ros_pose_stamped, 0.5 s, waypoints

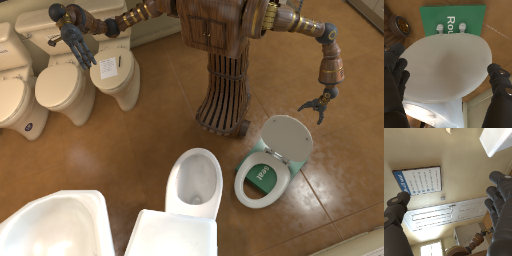R 599 -325 1329, 52 82 -22, -9 -20 -97, 116, tips 0 -68 145, 23 66 147, 0 65 147, -23 66 147. L 15 609 549, 12 -19 -98, 40 91 -13, 122, tips 0 71 146, 23 -69 147, 0 -69 147, -23 -69 147. Camera 1054 462 2027, -39 -30 -87, -43 90 -12
right_pose: {position: {x: 0.5987, y: -0.3247, z: 1.3290}, orientation: {x: -0.754, y: 0.206, z: -0.183, w: 0.596}}
right_gripper: {position: 0.1157}
right_thumb: {thumb_x: 0.0000, thumb_y: -0.0679, thumb_z: 0.1452}
right_index: {index_x: 0.0230, index_y: 0.0660, index_z: 0.1468}
right_middle: {middle_x: 0.0000, middle_y: 0.0655, middle_z: 0.1468}
right_ring: {ring_x: -0.0230, ring_y: 0.0659, ring_z: 0.1470}
left_pose: {position: {x: 0.0155, y: 0.6087, z: 0.5491}, orientation: {x: 0.200, y: 0.973, z: -0.080, w: 0.076}}
left_gripper: {position: 0.1219}
left_thumb: {thumb_x: 0.0000, thumb_y: 0.0708, thumb_z: 0.1456}
left_index: {index_x: 0.0230, index_y: -0.0688, index_z: 0.1469}
left_middle: {middle_x: 0.0000, middle_y: -0.0688, middle_z: 0.1468}
left_ring: {ring_x: -0.0230, ring_y: -0.0689, ring_z: 0.1472}

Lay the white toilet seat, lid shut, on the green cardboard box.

right_pose: {position: {x: 0.5992, y: -0.3248, z: 1.3271}, orientation: {x: -0.754, y: 0.206, z: -0.183, w: 0.596}}
right_gripper: {position: 0.1158}
right_thumb: {thumb_x: 0.0000, thumb_y: -0.0678, thumb_z: 0.1453}
right_index: {index_x: 0.0230, index_y: 0.0665, index_z: 0.1467}
right_middle: {middle_x: 0.0000, middle_y: 0.0658, middle_z: 0.1467}
right_ring: {ring_x: -0.0230, ring_y: 0.0663, ring_z: 0.1469}
left_pose: {position: {x: 0.0074, y: 0.5556, z: 0.5184}, orientation: {x: 0.122, y: 0.984, z: -0.017, w: 0.129}}
left_gripper: {position: 0.1221}
left_thumb: {thumb_x: 0.0000, thumb_y: 0.0706, thumb_z: 0.1457}
left_index: {index_x: 0.0230, index_y: -0.0687, index_z: 0.1470}
left_ring: {ring_x: -0.0230, ring_y: -0.0688, ring_z: 0.1472}
